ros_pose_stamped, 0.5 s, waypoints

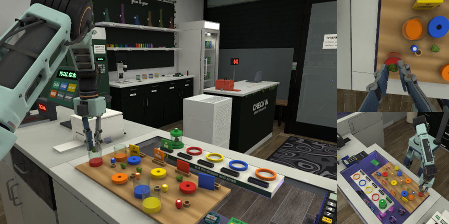R 457 392 86, 0 0 -100, 38 -92 0, 23. Base. Camera 53 -353 420, 72 65 -25, 67 -74 -1
pose: {position: {x: 0.4572, y: 0.3917, z: 0.0864}, orientation: {x: 0.981, y: 0.195, z: 0.001, w: 0.002}}
gripper: {position: 0.0232}
base: {forward: 0.0000, left: 0.0000, turn_left: 0.000}

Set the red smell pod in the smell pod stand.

pose: {position: {x: 0.4573, y: 0.3914, z: 0.0866}, orientation: {x: 0.981, y: 0.195, z: 0.001, w: 0.002}}
gripper: {position: 0.0313}
